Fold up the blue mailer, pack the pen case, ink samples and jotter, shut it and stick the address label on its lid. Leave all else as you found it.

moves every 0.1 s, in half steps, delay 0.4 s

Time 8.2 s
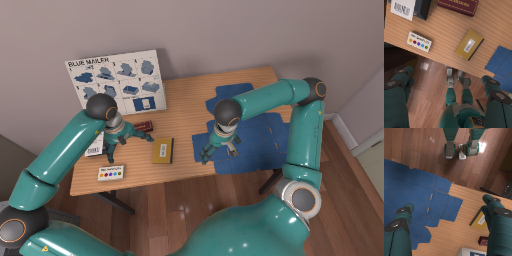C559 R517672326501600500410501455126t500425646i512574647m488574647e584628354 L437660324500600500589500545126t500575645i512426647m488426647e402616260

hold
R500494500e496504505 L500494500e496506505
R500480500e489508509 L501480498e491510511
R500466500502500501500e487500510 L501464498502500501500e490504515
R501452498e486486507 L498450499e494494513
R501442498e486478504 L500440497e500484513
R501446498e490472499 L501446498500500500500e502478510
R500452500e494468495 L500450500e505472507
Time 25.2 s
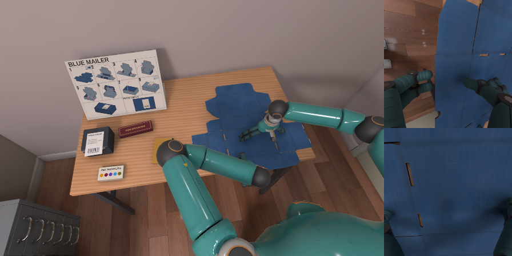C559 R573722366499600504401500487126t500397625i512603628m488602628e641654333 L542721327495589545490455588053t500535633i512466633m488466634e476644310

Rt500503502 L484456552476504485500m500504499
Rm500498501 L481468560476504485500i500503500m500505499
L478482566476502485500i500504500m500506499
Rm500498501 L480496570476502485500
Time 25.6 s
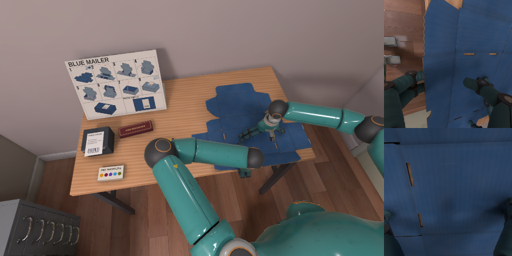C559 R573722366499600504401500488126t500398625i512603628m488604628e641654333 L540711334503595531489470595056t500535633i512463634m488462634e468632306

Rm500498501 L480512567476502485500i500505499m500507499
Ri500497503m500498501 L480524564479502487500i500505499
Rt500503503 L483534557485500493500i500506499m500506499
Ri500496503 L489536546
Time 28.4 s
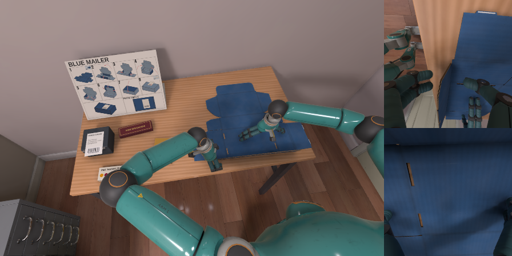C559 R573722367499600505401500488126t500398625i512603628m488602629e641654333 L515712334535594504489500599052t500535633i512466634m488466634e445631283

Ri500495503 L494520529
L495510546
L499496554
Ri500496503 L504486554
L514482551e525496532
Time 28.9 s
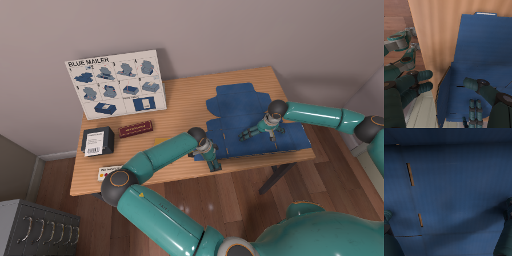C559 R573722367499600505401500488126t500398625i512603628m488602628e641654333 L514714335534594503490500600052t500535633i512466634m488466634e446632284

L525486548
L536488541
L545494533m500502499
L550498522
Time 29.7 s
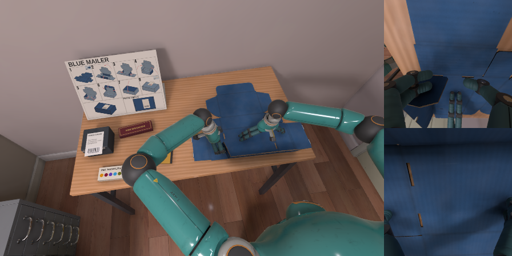C559 R573722367499600504401500488126t500398625i512603628m488602628e641654333 L523711354534594503491500600053t500535633i512466634m488465634e458635298

L538520474e509504508
L521516481m500499501e503504503
L507506495
Lm500498501
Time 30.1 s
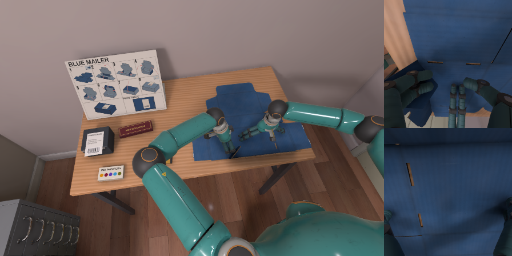C559 R573722367499600504401500488126t500398625i512603628m488602628e641654333 L533713354534594503491500600052t500535633i512466634m488467633e462636302

Lm500499500
hold
Rt500507505i500494504
L499504502i500499500
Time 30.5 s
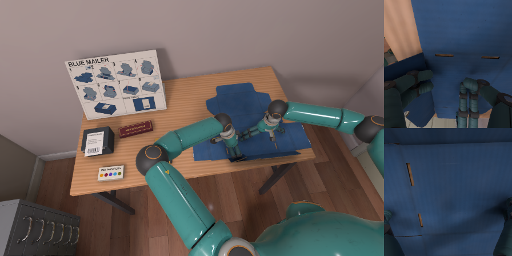C559 R573722367499600504401500488126t500398625i512603628m488603628e641654333 L538715350534594503491500600052t500535633i512466634m488467634e464637303

L500506500
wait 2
Li500499500
L500502503
L491498511
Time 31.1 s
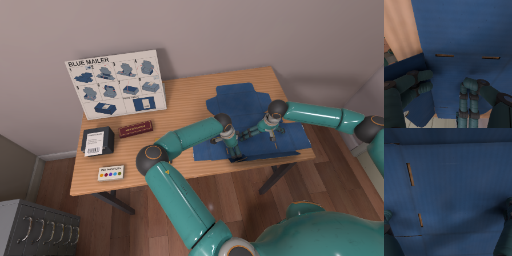C559 R573722367499600504401500488126t500398625i512602628m488602628e641654333 L538715350534594503491500600052t500535633i512466634m488466634e464637303

L472488523
L455484528
L451484521
L448490511
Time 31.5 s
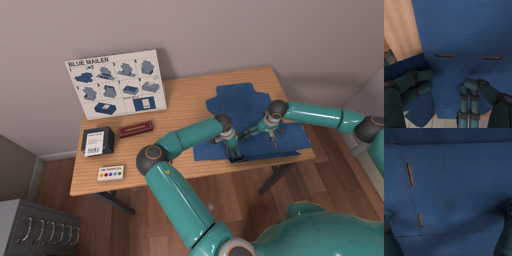C559 R573722367499600504401500488126t500398625i512602628m488602628e641654333 L537715350534594503491500600053t500535633i512466634m488466634e463637303

Rm500500499 L446494504
Rm500500499 L446498499497492500500e474488475
Ri500495504m500500499 L449500498493482502500
Rm500501499 L455500504490472505500
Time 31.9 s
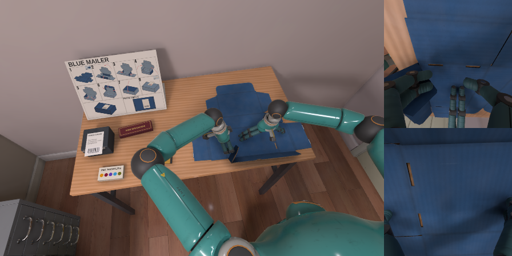C559 R573722367499600504401500488126t500398625i512602628m488602628e641654333 L527712354534594503491500600053t500535633i512465634m488466634e459636299

Rt500507506 L462498510489466507500
L470498511488464505500
Rm500501499 L472500511488464505500
L475500508489464507500
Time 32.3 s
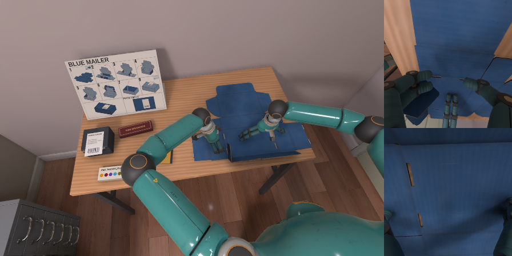C559 R573722367499600505401500488126t500398625i512602628m488601629e641654333 L516711354532595503478504598053t500535633i512465634m488466634e455634295

L476502506490464505500e500486497
L479504503492464503500
L479504503492462503500
L479506500489462504500
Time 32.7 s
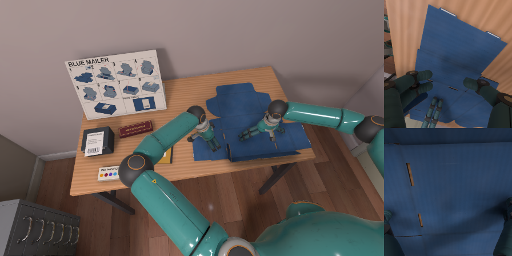C559 R573722367499600505401500488126t500397625i512603628m488602629e641654333 L509711355527596503452510587053t500535633i512465634m488466634e454632294

L480504502489464504500
Rt500508506i500494505 L482504500492464503500
L483504499492462503500
L483506499492462503500
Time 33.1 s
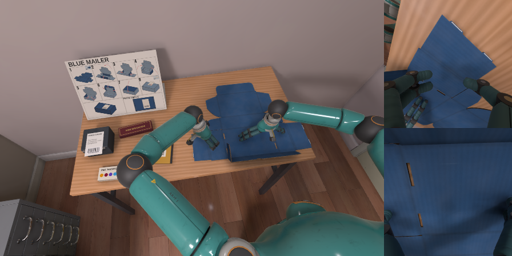C559 R573722367499600505401500488126t500398625i512603628m488602628e640653333 L505711356523597504432513572053t500535633i512465634m488466634e454630294

L482506500492464503500e500492500
Ri500493505 L483506499492464503500e500490500
L483506499492462503500e500494500
L483504499492462503500e498492496
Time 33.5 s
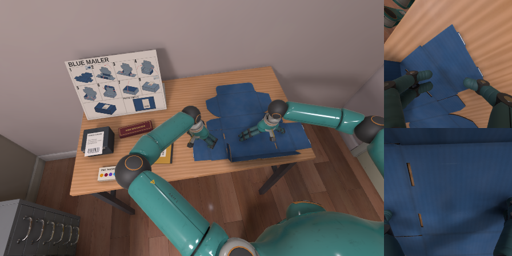C559 R573722367499600505401500488126t500398625i512603628m488603628e640653333 L500712355519598504412515546053t500535633i512465634m488466634e453630293

Ri500493505 L480506499492464503500
L483506499492464503500
L483508499492462503500
L484506500493472502500
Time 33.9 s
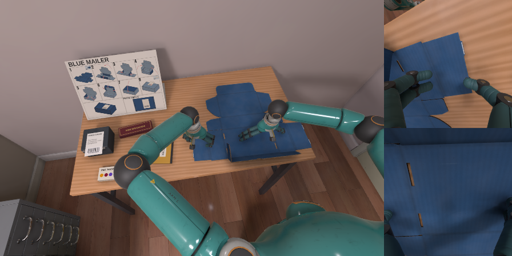C559 R573722367499600504401500488126t500398625i512603628m488602628e641654333 L496713354515599503403514518053t500535633i512465634m488466634e453628292

L492504501497486500500
hold
hold
L504514501
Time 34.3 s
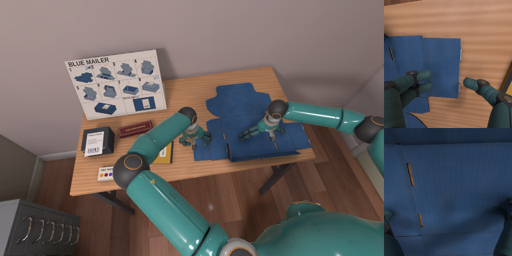C559 R573722367499600504401500488126t500398625i512602628m488602628e641654333 L493713353512599501401512494053t500535633i512465634m488466634e453627292

L509528502
L510534501
L512530502500498500500
L514518502
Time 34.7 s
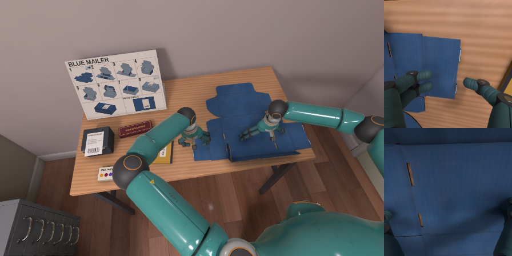C559 R573722367499600504401500488126t500398625i512602628m488602628e640654333 L493714353512599501401512490053t500535633i512465634m488466634e453628292

L516506503
Ri500493505 L521506503
L520504504e509496511
L519496503t500498501
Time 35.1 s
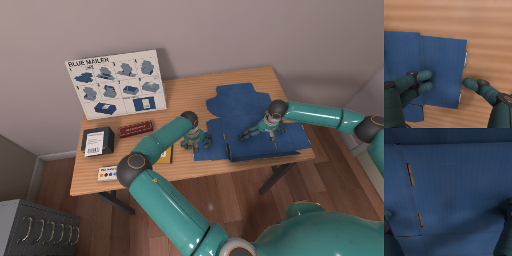C559 R573722367499600504401500488126t500398625i512602628m488602628e641654333 L495720353512599502401512489053t500535632i512465634m488466634e454631294

Rt500508507 L514486502500502494500t500496501
L513476503t500494500
L516466503501500493500t500491499
L525458505501500490500t500490498
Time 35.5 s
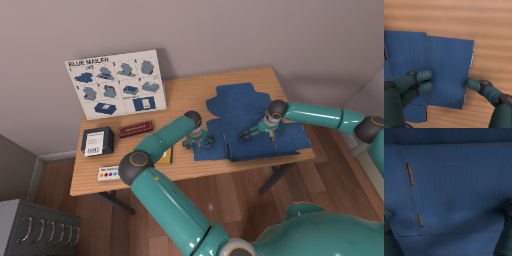C559 R573722367499600504401500488126t500398625i512602628m488602628e641654333 L497719353511599502401511489057t500540632i512465634m488466634e455630295

L533456504501502490500t500488497
L542460507501502490500t500486497
Rt500509507 L549466508501500490500t500484496
L556474508501502490500t500482496
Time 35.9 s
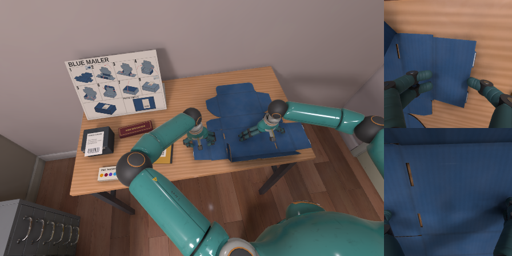C559 R573722367499600504401500488126t500397625i512602629m488602629e641654333 L499714353514599502402514489060t500543635i512465634m488466634e455628294

Rt500510507i500494504 L559482508502502488500t500481496e515494516
L544498506501502490500t500482496
Ri500495504 L520510504
Rt500509507 Lt500498501
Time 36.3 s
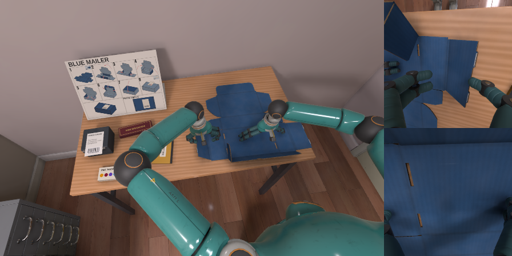C559 R573722366499600504401499488126t500397625i512602629m488602629e641654333 L504704354518598502402518489061t500544634i512465634m488466634e455625294

Lt500503503
L500502503t500505503
L477510502500500500500t500507503
L447522497500500503500t500508503
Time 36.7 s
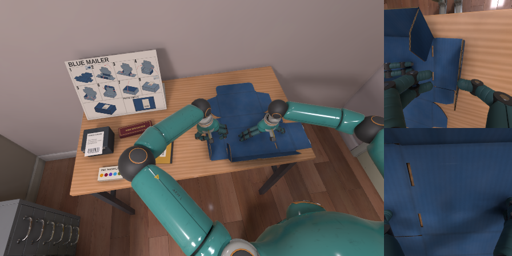C559 R573722367499600504401500488126t500398625i512603628m488602628e641654333 L512703355522598502403522490041t500524628i512465634m488466634e457624296

R502528494 L430532496500500500500t500509504
L430542496500500494500t500509504
Ri500493505 L454552498499500489500t500506503
L484558500500500487500t500503501e492530494
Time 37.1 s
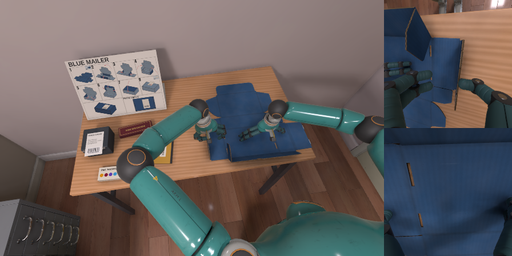C559 R573722367499600505401500488126t500398625i512603628m488602628e641654333 L506703354521598503403521490045t500528629i512465634m488466634e455624293

L515546505502500488500t500500501e503522505
L535520506502500491500t500499500
L544504506501500493500t500499499
Ri500494505 L547500506501500493500
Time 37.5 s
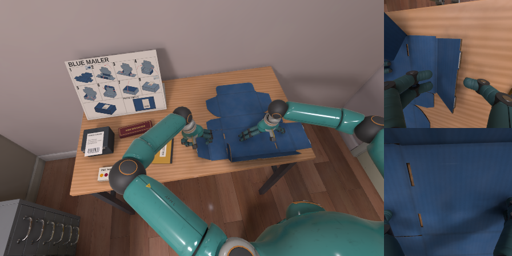C559 R573722367499600504401500488126t500398625i512602628m488602628e641654333 L497714353528596502405528490054t500537633i512465634m488466634e450630290

Rt500509508 L540482505500500494500
L527454505500500494500
L526438506501500496500
L532440506501500496500e506472505
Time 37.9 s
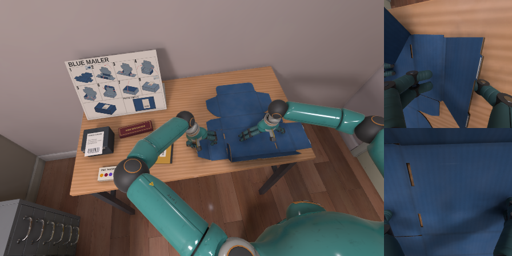C559 R573722367499600504401500488126t500398625i512602629m488602628e641653333 L504716354533594504406533490053t500536633i512465634m488466634e452632291

Rt500510507 L542446507500500494500t500499500e511472509
L549452508500500494500
L556460508500502494500t500498500
Ri500493506 L562468508
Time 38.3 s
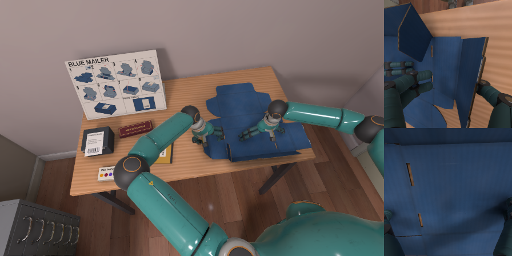C559 R573722367499600505401500488126t500398626i512603628m488602628e641654333 L512704355537593504408537490054t500537633i512465634m488466634e453628292

L564480508500500497500t500497500
Ri500492506 L569488509501500496500
L569500509e535500533
L567510510500500497500e538500532
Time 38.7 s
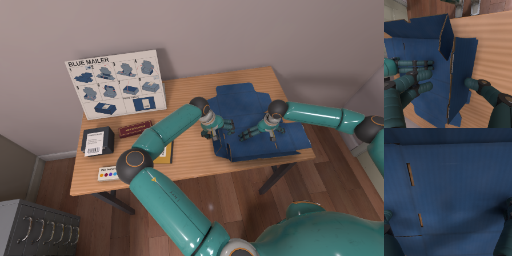C559 R573722367499600505401500488126t500398625i512603628m488603628e641654333 L522696356540592504409540491054t500537633i512465634m488466634e456625295

L548510509
L519506506t500499500
hold
Ri500492506
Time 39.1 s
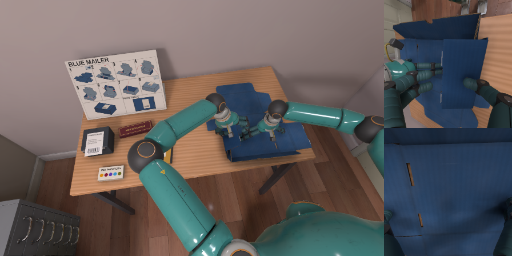C559 R573722367499600505401500488126t500398625i512603628m488603628e641654333 L537694357541591504410542491052t500535633i512465634m488466634e462624301

L499502502t500501500
L477498499
L447492497
Rm500500501 L430496496499500502500t500502500
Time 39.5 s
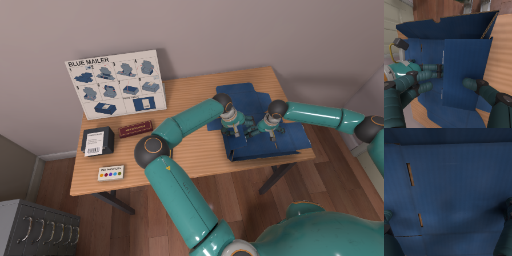C559 R573722367499600505401500488126t500398625i512603628m488603628e641654333 L541694358542591504410542491051t500534633i512465634m488466634e466625304

Rm500500501 L430506496
Rm500499501 L439514495499500502500t500502501e472498474
L446520496499500504500
Rm500498500 L454522498
